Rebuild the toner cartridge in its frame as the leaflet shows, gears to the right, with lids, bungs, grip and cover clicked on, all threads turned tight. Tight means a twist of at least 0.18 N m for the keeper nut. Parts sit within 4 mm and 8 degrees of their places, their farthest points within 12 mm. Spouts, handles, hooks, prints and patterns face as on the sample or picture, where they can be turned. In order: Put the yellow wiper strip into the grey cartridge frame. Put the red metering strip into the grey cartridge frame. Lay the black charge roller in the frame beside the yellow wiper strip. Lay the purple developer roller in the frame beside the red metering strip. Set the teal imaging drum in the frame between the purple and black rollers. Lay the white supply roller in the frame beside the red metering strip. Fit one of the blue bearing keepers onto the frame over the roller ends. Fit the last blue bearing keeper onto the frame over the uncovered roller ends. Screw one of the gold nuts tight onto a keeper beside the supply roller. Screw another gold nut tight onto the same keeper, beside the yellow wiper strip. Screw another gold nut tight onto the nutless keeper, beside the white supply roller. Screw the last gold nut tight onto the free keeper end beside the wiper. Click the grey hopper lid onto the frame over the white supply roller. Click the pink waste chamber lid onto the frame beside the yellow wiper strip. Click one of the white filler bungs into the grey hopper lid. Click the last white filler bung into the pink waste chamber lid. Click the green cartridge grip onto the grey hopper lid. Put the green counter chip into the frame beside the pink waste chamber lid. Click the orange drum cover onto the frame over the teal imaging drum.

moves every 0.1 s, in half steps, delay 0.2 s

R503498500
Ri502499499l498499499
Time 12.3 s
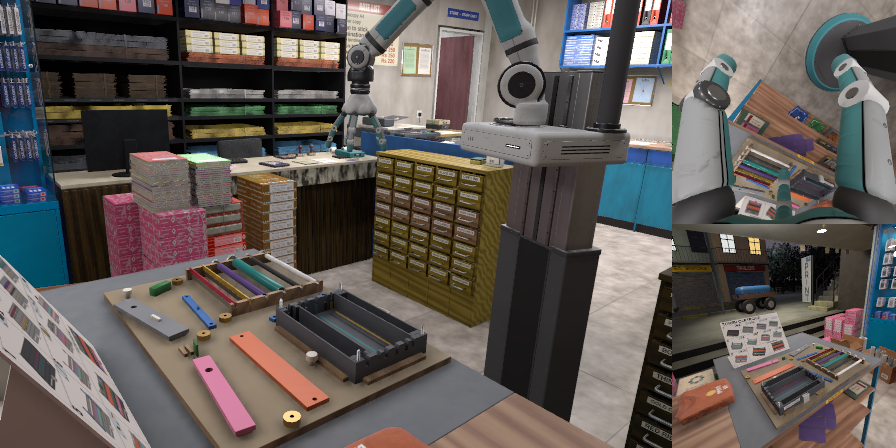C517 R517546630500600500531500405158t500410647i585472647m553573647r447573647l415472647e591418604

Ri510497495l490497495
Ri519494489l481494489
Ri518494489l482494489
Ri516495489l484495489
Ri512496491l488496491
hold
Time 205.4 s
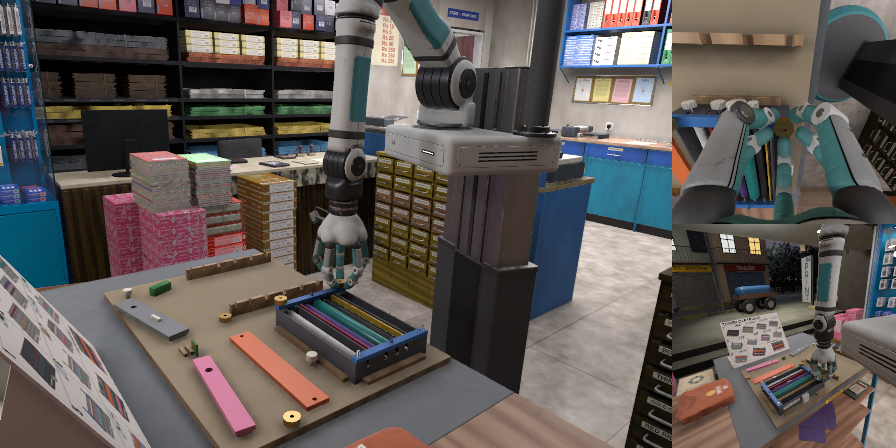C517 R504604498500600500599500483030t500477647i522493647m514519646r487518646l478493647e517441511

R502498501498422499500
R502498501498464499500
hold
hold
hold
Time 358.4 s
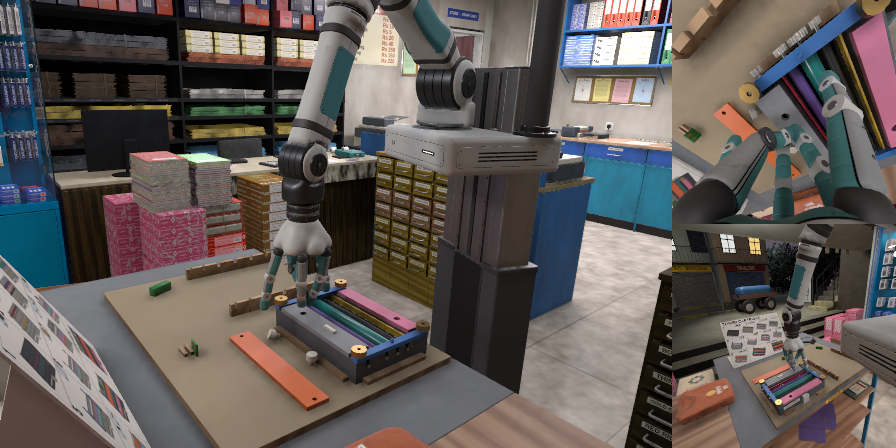C517 R486598466500600500562500422014t500511639i559484657m508516653r489513653l441486656e518446503

Rt500499501i493502497m502501499r501501498l508502497
Rt500491508i490501487m499496488r502497487l513501487
Rt500485511i490500468m500498468r500497470l509497468
Rt500482511i498497458m502501459r496503460l504496458
Rt500486509i502497466m504507465r496506466l495495468
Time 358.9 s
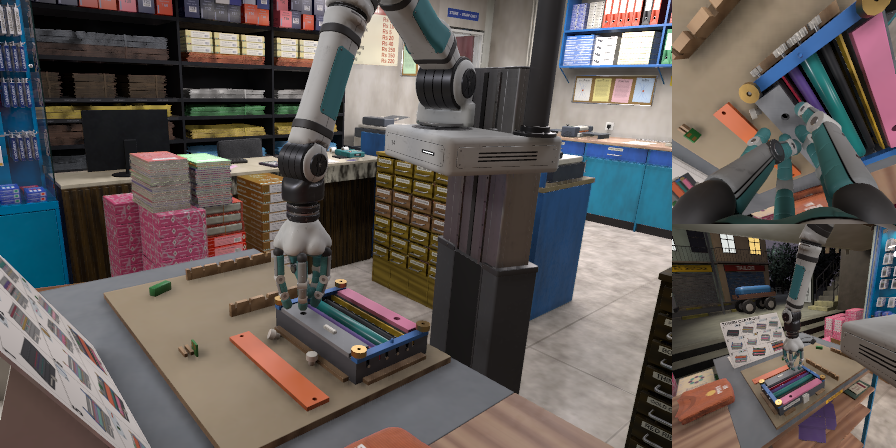C517 R486598466500600500562500422026t500520634i527495653m512518652r489518652l473497653e518446503

Ri506497482m502506484
Rt500494503m503505498r498504496
Ri503499498m502502498r499502498l497498497
Rt500493502m496495502l498499497
Rt500486505m496494502
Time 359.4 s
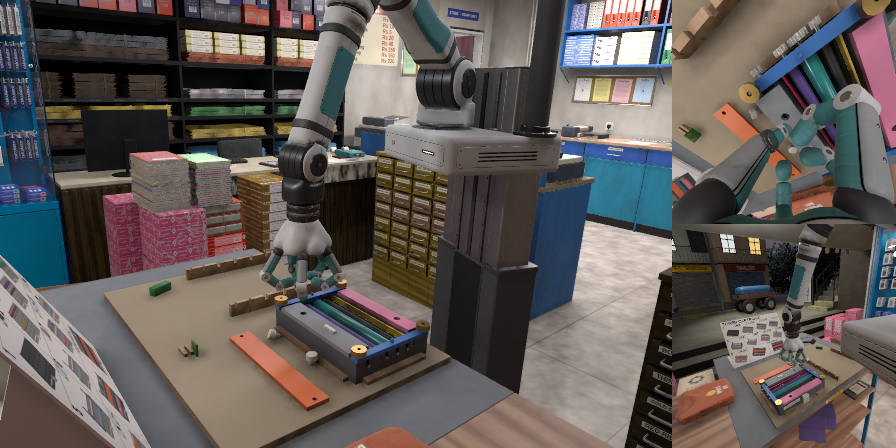C517 R486598466500600500562500422021t500503645i524493610m515521612r485521610l476493612e518446503

Rt500486504m496494502
Rt500486504m496494502
Rt500485503m496494502
Rt500485502m496494501
Rt500485501m496494501
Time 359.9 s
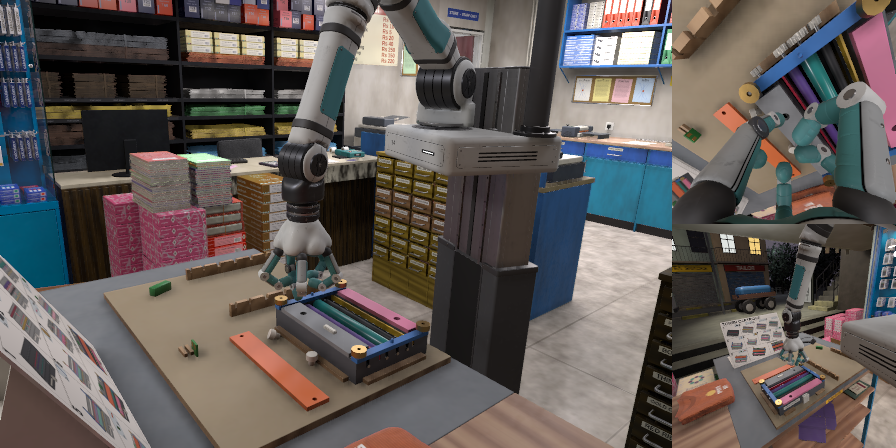C517 R486598466500600500562500422024t500486650i525492609m511516614r484522609l474492609e518446503

Rt500486501m496494501
Rt500493499m497496502
Rt500499498m498498503
Rt500503498m499500504
Rt500505497m500500505
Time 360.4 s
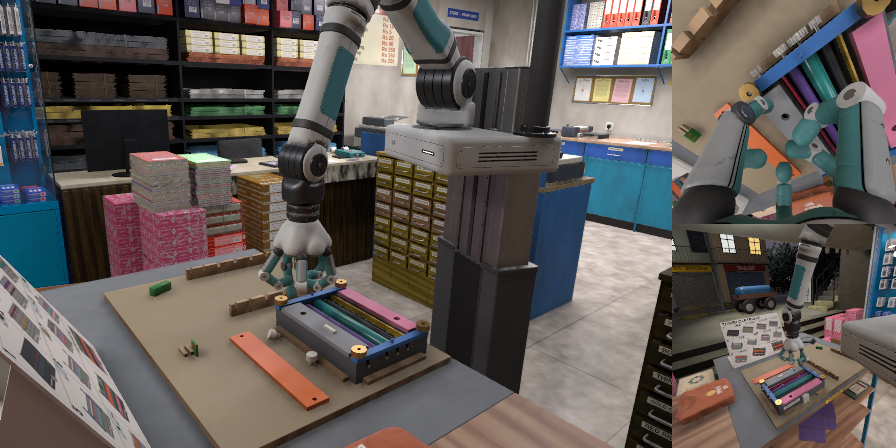C517 R486598466500600500562500422032t500465653i525492609m505507617r484522609l474492609e518446503

Rt500506497m501501505
Rt500489500m496494500
Rt500486499m499498503
Rt500511496m499499504
Rm501502505
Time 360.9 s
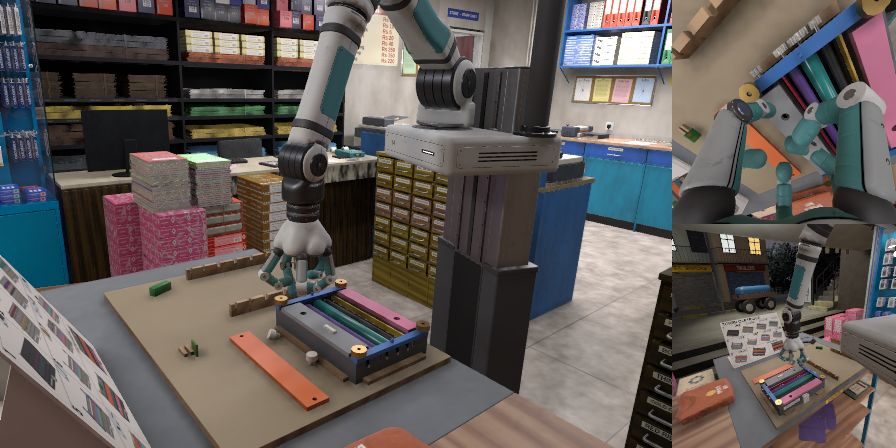C517 R486598466500600500562500422028t500469649i525492609m505507623r484522609l474492609e518446503

Rm502502505
Rm502502505
Rm502502505
Rm502502505
Rm502503505
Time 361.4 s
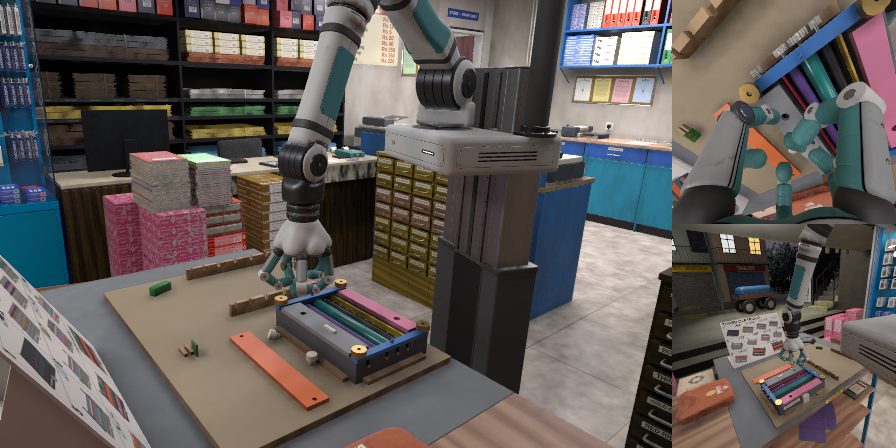C517 R486598466500600500562500422022t500479645i525492609m505507630r484522609l474492609e518446503

Rm502503505
Rm502503505
Rm502503505
Rm502503504
R500496503m502503504
R499480502501506498500m502503504
R493464499507512495500m502503504
R467470490513528488500m502504504
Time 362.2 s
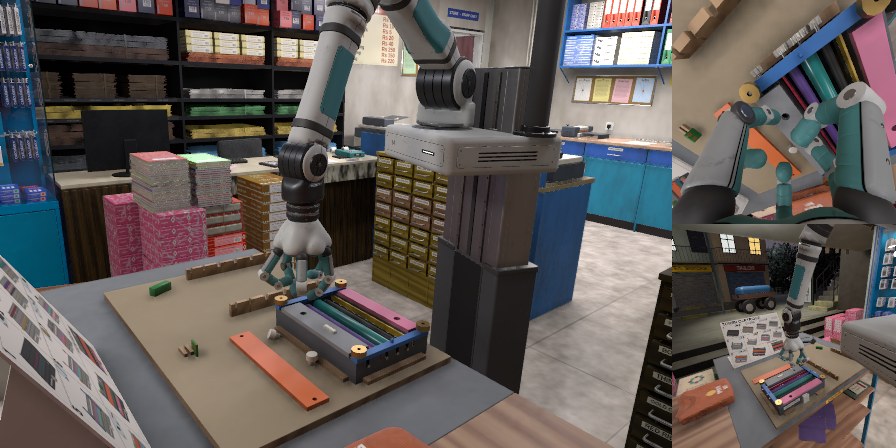C517 R486598466500600500562500421027t500479645i525492609m510514642r484522609l474492609e518446504

R438486481520546480500m502503503
R430514480524558476500
R441536483521560473500
R461556490516558472500
R479566497512554471500
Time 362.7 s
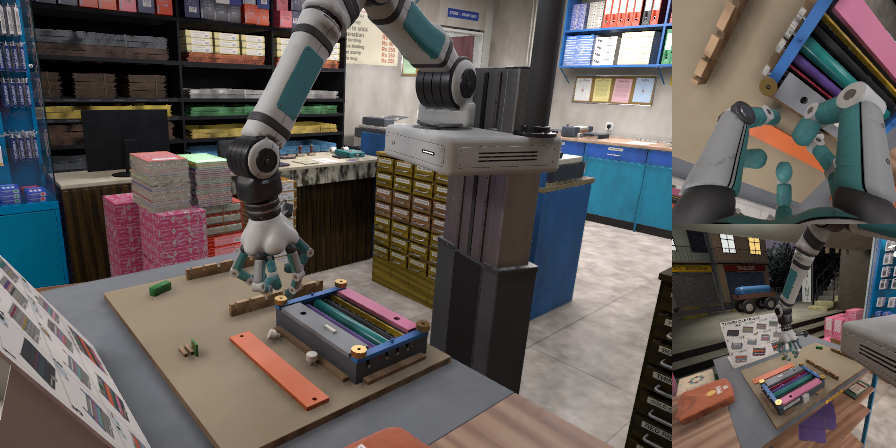C517 R474596462518597513529507405031t500479645i525492609m513518647r484522609l474492609e511454502

R490558502507538480500
R496542502503520490500
R502522501501510496500
R502510504
R500502503
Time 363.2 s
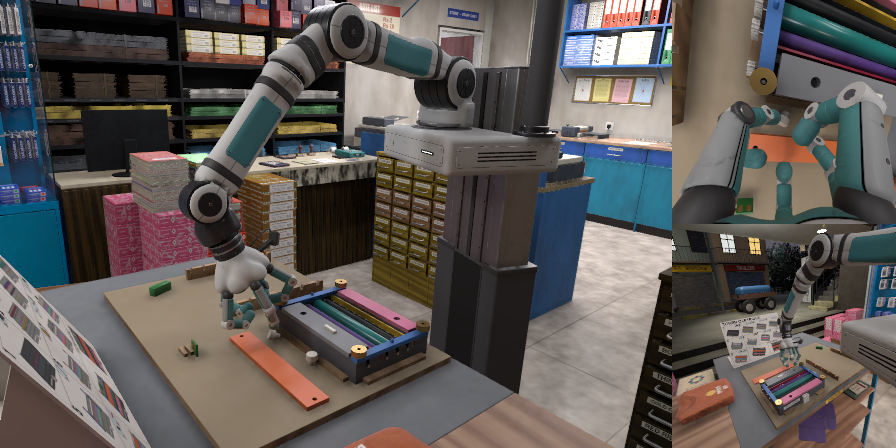C517 R470609461540591511497513401031t500479645i525492609m513518647r484522609l474492609e499479501

hold
hold
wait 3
R502506501498502499500
R502516501498504499500
R502518501
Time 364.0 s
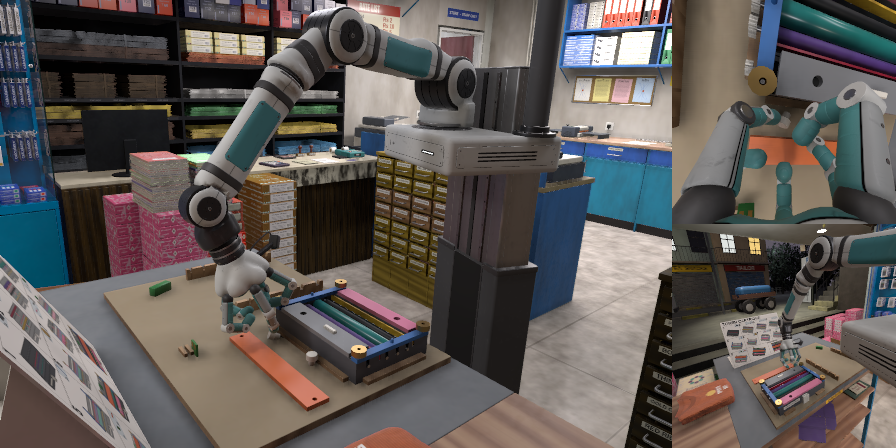C517 R470611461541591510495513401031t500479645i525492609m513518647r484522609l474492609e499481501

R502512501
R502508504
R502508504
R500506503
R502506501
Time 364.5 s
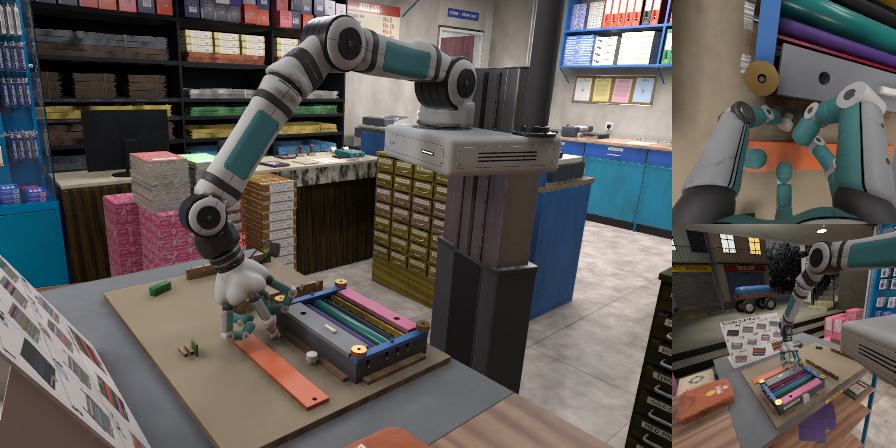C517 R470615461542590509494513401031t500479645i525492609m513518647r484522609l474492609e498484501

hold
hold
hold
hold
Rt500502499
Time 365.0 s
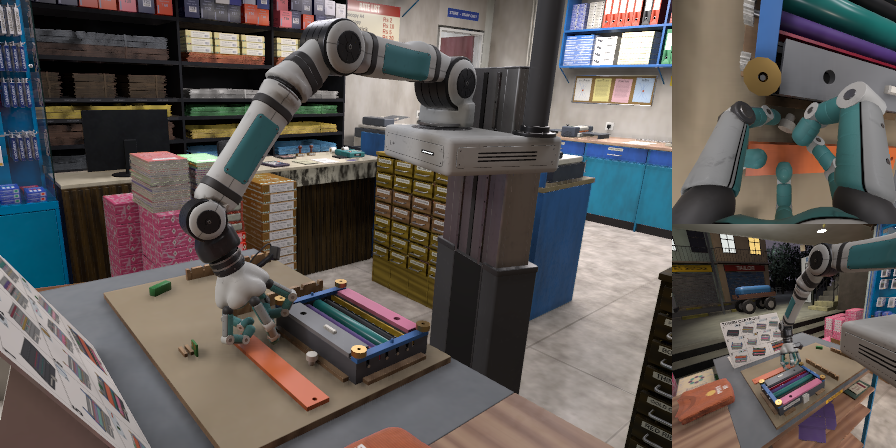C517 R470616461542590509494513401030t500481644i525492609m513518647r484522609l474492609e498486500

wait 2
Rt500502501m499498500
Rm498497499
Rt500502501
Rt500503500m498497499
Rt500504500m498497499
Rt500505499m498497499
Rt500505498m497497498
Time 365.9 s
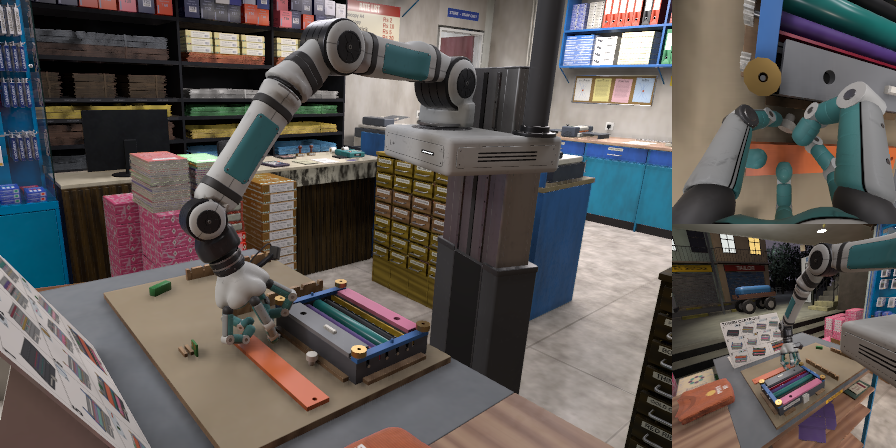C517 R470616461542590509494513401026t500483645i525492609m511515646r484522609l474492609e498485500

Rm497496498
Rm498496498
Rt500503499
Rm498495498
hold
